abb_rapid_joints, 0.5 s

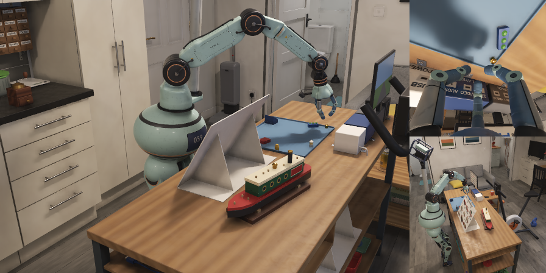R joints -36 49 75 -1 39 -49, 529 406 90, 16 16 -97, 6 98 17, 29, tips 0 -23 147, 19 11 147, -19 12 146. Torso joints 315. Base. Camera 1090 -1441 719, -52 77 -37, 84 55 -2
MoveAbsJ [-36.5,49.5,74.6,-1.3,39.4,-48.9], vmax, fine, tool0;
g_MoveTo 29.1;
Set_thumb [0.0,-23.0,146.9];
Set_index [19.2,11.2,146.8];
Set_middle [-19.3,11.6,146.3];
Set_torso [315.1];
Set_base [0.0,0.0,0.0];

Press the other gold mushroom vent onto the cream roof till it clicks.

MoveAbsJ [-40.1,65.3,46.8,-3.4,63.0,-46.0], vmax, fine, tool0;
g_MoveTo 28.7;
Set_thumb [0.0,-23.1,146.9];
Set_index [19.3,11.2,146.8];
Set_middle [-19.2,10.8,147.2];
